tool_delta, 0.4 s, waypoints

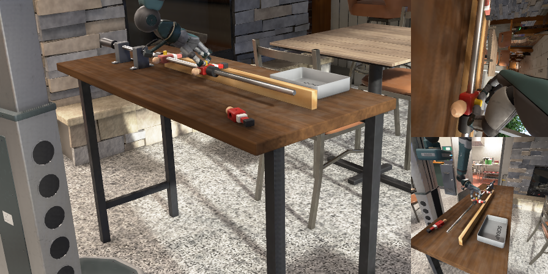R -11 367 1650, 66 70 -26, 37 -1 93, 5, tips 18 30 106, 18 57 108, 6 43 74. Base. Camera 442, -2 34 94, 100 6 0

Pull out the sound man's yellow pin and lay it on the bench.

R502498501501500500495t503525487i505480484m500500496 B500500500
